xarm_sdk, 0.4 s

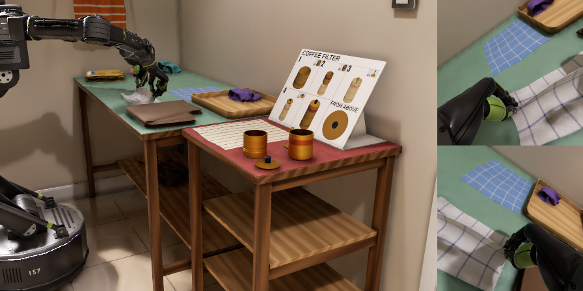R 594 -167 831, -22 14 -97, 98 0 -22, 0, tips 16 44 122, 24 53 126, 5 51 123, -10 43 56, -22 42 51. L 598 63 831, -21 -13 -97, -98 0 21, 0, tips 14 -39 125, 24 -48 125, 7 -51 127, -10 -43 56, -22 -42 51. Base. Camera -59 -2050 1243, 43 84 -31, 89 -46 -1
right.set_servo_cartesian([593.9, -167.4, 831.1, -167.3, -8.0, 88.5])
right.set_gripper_position(0)
right.move_thumb(15.8, 43.6, 122.4)
right.move_index(23.9, 52.6, 125.5)
right.move_middle(5.3, 50.8, 123.1)
right.move_ring(-10.2, 43.1, 56.1)
right.move_little(-21.9, 41.7, 50.8)
left.set_servo_cartesian([597.7, 63.5, 831.3, 167.8, -7.5, -88.1])
left.set_gripper_position(0)
left.move_thumb(14.2, -39.2, 125.5)
left.move_index(23.7, -48.0, 125.0)
left.move_middle(6.7, -50.9, 126.6)
left.move_ring(-10.0, -43.1, 55.9)
left.move_little(-21.8, -41.9, 51.1)
base.move(0.0, 0.0, 0.0)

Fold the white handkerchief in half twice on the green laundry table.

right.set_servo_cartesian([618.3, -167.0, 804.7, -163.0, -8.2, 87.6])
right.move_thumb(17.2, 54.3, 118.5)
right.move_index(22.2, 44.3, 122.2)
right.move_middle(5.2, 47.1, 121.3)
right.move_ring(-10.4, 43.3, 56.0)
right.move_little(-21.4, 41.2, 51.3)
left.set_servo_cartesian([621.6, 63.4, 805.4, 163.7, -7.3, -87.7])
left.move_thumb(16.6, -61.2, 116.9)
left.move_index(20.4, -38.9, 121.3)
left.move_middle(5.1, -40.2, 121.1)
left.move_ring(-9.9, -42.7, 55.9)
left.move_little(-21.1, -41.0, 51.9)
base.move(-0.1, 0.0, 0.0)
